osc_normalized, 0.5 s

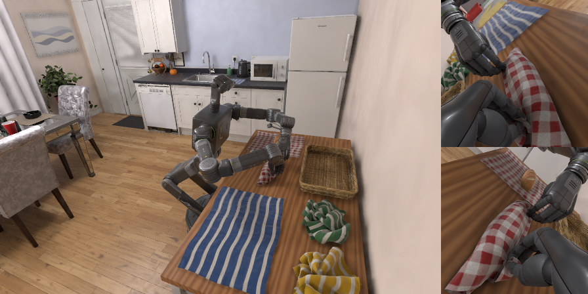R 491 -261 907, 0 0 -100, 1 100 0, 0, tips 15 50 122, 21 62 125, 4 60 125, -12 57 122, -28 60 110. L 499 -92 907, 0 0 -100, 1 100 0, 0, tips 15 -38 122, 23 -49 125, 4 -46 125, -13 -47 122, -27 -49 110. Base. Camera 674 -1342 1674, -36 80 -48, 92 38 -6

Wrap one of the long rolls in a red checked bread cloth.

[0.012, -0.001, -0.049, 0.000, 0.000, 0.000, 1.00, 0.000, 0.000, 0.000, 0.000, 0.000, 0.000, 0.000, 0.000, 0.000, 0.000, 0.000, 0.000, 0.000, 0.000, 0.000, 0.011, 0.002, -0.047, 0.000, 0.000, 0.000, 1.00, 0.000, 0.000, 0.000, 0.000, 0.000, 0.000, 0.000, 0.000, 0.000, 0.000, 0.000, 0.000, 0.000, 0.000, 0.000, 0.000, 0.000, 0.000]
